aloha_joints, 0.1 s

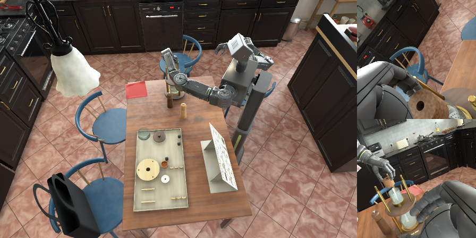R joints -49 42 67 130 120 -67 21, 301 -343 393, 8 86 -50, 100 -9 0, 27, tips 13 20 105, 18 59 106, 3 59 106, -11 60 102, -23 61 92. L joints 86 2 -79 51 104 -67 -42, 589 -103 343, 0 0 -100, -7 100 0, 39, tips 13 -12 104, 20 -64 105, 6 -63 105, -9 -35 47, -18 -35 43. Torso joints 813. Base. Camera -83 1112 1516, 27 -52 -81, -89 -46 0
[1.501, 0.036, -1.382, 0.887, 1.817, -1.170, -0.733, 0.49, 0.013, -0.012, 0.104, 0.020, -0.064, 0.105, 0.006, -0.063, 0.105, -0.009, -0.035, 0.047, -0.018, -0.035, 0.043, -0.853, 0.740, 1.161, 2.266, 2.089, -1.169, 0.372, 0.34, 0.013, 0.020, 0.105, 0.018, 0.059, 0.106, 0.003, 0.059, 0.106, -0.011, 0.060, 0.102, -0.023, 0.061, 0.092, 0.813, 0.000, 0.000, 0.000]

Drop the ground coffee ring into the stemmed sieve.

[1.481, 0.029, -1.381, 0.868, 1.815, -1.163, -0.751, 0.31, 0.014, -0.028, 0.102, 0.019, -0.056, 0.104, 0.005, -0.055, 0.103, -0.009, -0.035, 0.047, -0.018, -0.035, 0.043, -0.853, 0.740, 1.161, 2.267, 2.089, -1.168, 0.373, 0.34, 0.013, 0.020, 0.105, 0.018, 0.059, 0.106, 0.003, 0.059, 0.106, -0.011, 0.059, 0.102, -0.023, 0.061, 0.092, 0.813, 0.000, 0.000, 0.000]
